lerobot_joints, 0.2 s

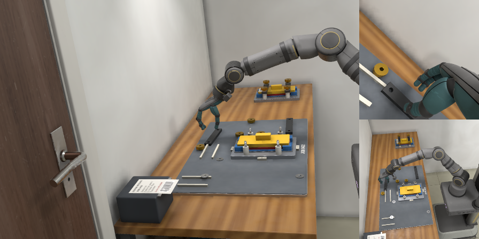R joints 39 45 44 74 -41 37 16, 643 -98 828, 0 0 -100, 100 -9 0, 35, tips 12 15 105, 18 63 106, 4 62 106. Torso joints 389. Base. Camera 285 1287 1338, 30 -90 -31, -95 -27 -14
{"j1.pos": 39.4, "j2.pos": 44.8, "j3.pos": 44.0, "j4.pos": 73.9, "j5.pos": -40.7, "j6.pos": 36.9, "j7.pos": 16.0, "grip.pos": 43, "thumb_x.pos": 12.5, "thumb_y.pos": 15.4, "thumb_z.pos": 104.8, "index_x.pos": 18.2, "index_y.pos": 63.1, "index_z.pos": 106.0, "middle_x.pos": 3.9, "middle_y.pos": 62.5, "middle_z.pos": 105.6, "t1.pos": 388.9, "forward.pos": 0.0, "left.pos": 0.0, "turn_left.pos": 0.0}

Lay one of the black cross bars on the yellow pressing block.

{"j1.pos": 39.0, "j2.pos": 45.4, "j3.pos": 43.0, "j4.pos": 74.9, "j5.pos": -41.4, "j6.pos": 35.2, "j7.pos": 16.9, "grip.pos": 43, "thumb_x.pos": 12.4, "thumb_y.pos": 15.3, "thumb_z.pos": 104.8, "index_x.pos": 18.2, "index_y.pos": 63.2, "index_z.pos": 106.0, "middle_x.pos": 3.9, "middle_y.pos": 62.6, "middle_z.pos": 105.6, "t1.pos": 388.9, "forward.pos": -0.1, "left.pos": -0.1, "turn_left.pos": 0.0}
